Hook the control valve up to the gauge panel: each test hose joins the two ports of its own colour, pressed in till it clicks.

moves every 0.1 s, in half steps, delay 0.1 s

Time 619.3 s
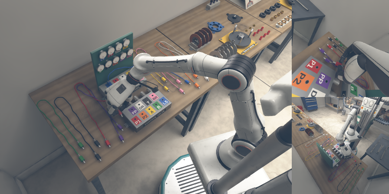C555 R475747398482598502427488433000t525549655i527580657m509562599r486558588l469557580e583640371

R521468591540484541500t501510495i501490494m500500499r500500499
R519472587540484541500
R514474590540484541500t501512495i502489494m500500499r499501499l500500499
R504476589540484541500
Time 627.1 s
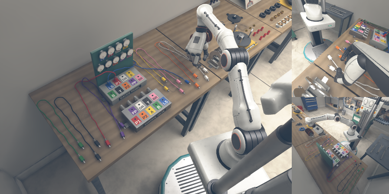C555 R598753490537592486440513421020t524538654i524596657m509562605r486557594l470556584e606681426

R504508500500500496500
R502502499501500497500
hold
hold
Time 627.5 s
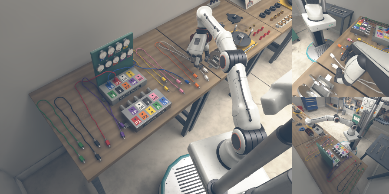C555 R600756490540590485440514421020t524538654i524596657m509562605r486557594l470556584e606684428

hold
hold
R499498498
R498498497
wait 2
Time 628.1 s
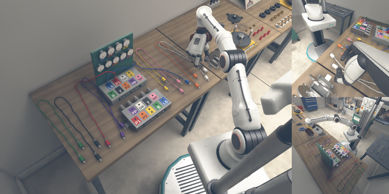C555 R599755490540590486440514421020t524538654i524596657m509562605r486557594l470556584e606683428

hold
R508518495t500505500i500495500
R515534493
R519540493t501504500i501495500
